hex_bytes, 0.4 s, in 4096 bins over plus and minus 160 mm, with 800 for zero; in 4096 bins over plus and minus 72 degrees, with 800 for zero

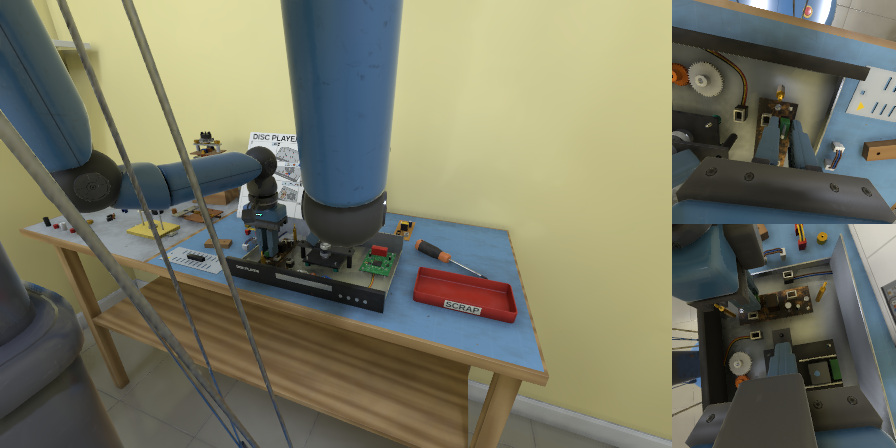R -54 368 690, -51 84 20, 35 -1 94, 0. L -169 397 683, 0 100 0, -94 0 35, 18. Base. Camera 436, 0 43 90, 100 -1 0

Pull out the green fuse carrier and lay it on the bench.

800800800800800800FFF8027F48008088077F2FFF800800800
